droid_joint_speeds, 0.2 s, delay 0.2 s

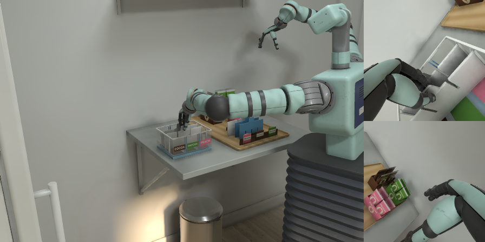R joints 122 85 -80 106 -118 102 -159, 479 -264 416, 0 0 -100, 100 -7 0, 81, tips 13 -10 103, 18 89 104, 3 90 105. L joints 70 65 -67 92 75 -52 44, 612 245 108, 12 4 -99, -92 37 -10, 2, tips 12 -31 105, 20 -47 105, 6 -46 106. Torso joints 262. Base. Camera -437 1459 701, 62 -71 -33, -76 -65 -2

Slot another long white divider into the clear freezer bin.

[0.00, 0.00, 0.00, 0.00, 0.00, 0.00, 0.00, 0.00, 0.000, 0.000, 0.000, 0.000, 0.000, 0.000, 0.000, 0.000, 0.000, 0.00, 0.00, 0.00, 0.00, 0.00, 0.00, 0.00, 0.83, 0.000, 0.012, 0.000, 0.000, -0.012, 0.000, 0.000, -0.017, 0.000, 0.000, 0.000, 0.000, 0.00]
